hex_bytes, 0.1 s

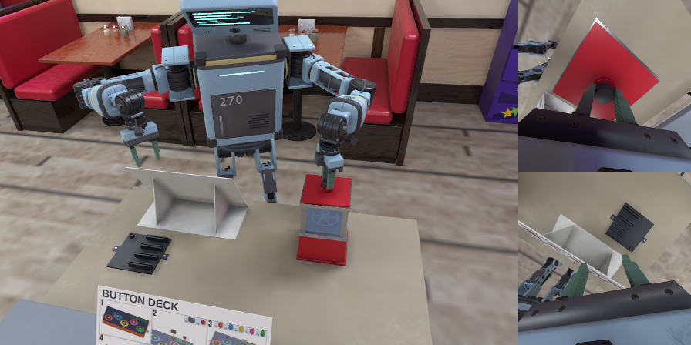R -419 725 1111, 10 99 -14, -84 1 -55, 60. L 190 774 1012, 0 100 0, 22 0 -98, 33. Base. Camera 1074, -3 58 81, 100 5 0

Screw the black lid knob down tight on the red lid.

80080080080080080073780080080080180091CC97800800800
